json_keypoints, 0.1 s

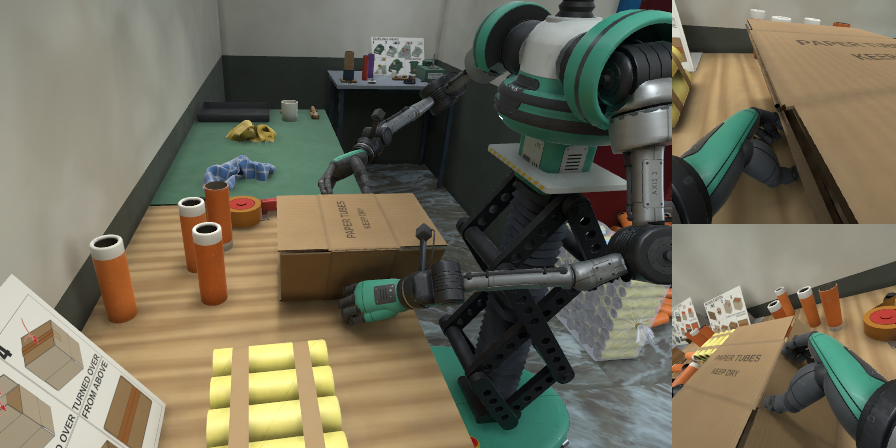R 442 -48 170, 0 88 -48, 100 0 0, 72, tips 17 4 125, 22 91 125, 4 90 125, -12 92 122, -28 93 108. L 437 186 30, 0 -66 -75, -100 1 0, 51, tips 15 -13 124, 28 -78 126, 4 -80 126, -12 -81 121, -28 -83 110. Base. Camera 619 915 599, -14 -87 -47, -99 14 4
{"right": {"points": [442.3, -152.8, 228.0, 396.2, -47.7, 170.2, 487.9, -47.3, 170.5], "thumb": [16.9, 3.8, 124.7], "index": [22.0, 90.6, 125.4], "middle": [4.2, 90.3, 124.9], "ring": [-12.4, 91.6, 121.6], "little": [-27.6, 93.1, 107.7]}, "left": {"points": [437.2, 265.9, 119.8, 401.1, 186.5, 30.1, 472.1, 185.8, 30.3], "thumb": [14.9, -13.1, 124.4], "index": [27.8, -77.7, 125.6], "middle": [4.1, -80.5, 125.5], "ring": [-12.4, -81.1, 121.4], "little": [-28.2, -83.2, 109.5]}, "base": [0.0, 0.0, 0.000]}

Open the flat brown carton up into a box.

{"right": {"points": [442.8, -164.5, 222.4, 395.7, -55.6, 172.9, 487.9, -54.5, 173.6], "thumb": [15.5, 3.0, 124.7], "index": [21.8, 90.4, 125.1], "middle": [4.2, 90.4, 124.9], "ring": [-12.4, 91.4, 121.6], "little": [-28.0, 93.3, 107.6]}, "left": {"points": [436.8, 257.9, 124.6, 400.7, 186.7, 28.0, 472.6, 185.9, 28.5], "thumb": [14.7, -13.2, 124.4], "index": [22.8, -79.6, 125.6], "middle": [4.1, -81.2, 125.2], "ring": [-12.4, -80.9, 121.4], "little": [-27.1, -83.2, 109.5]}, "base": [0.0, -0.1, 0.000]}
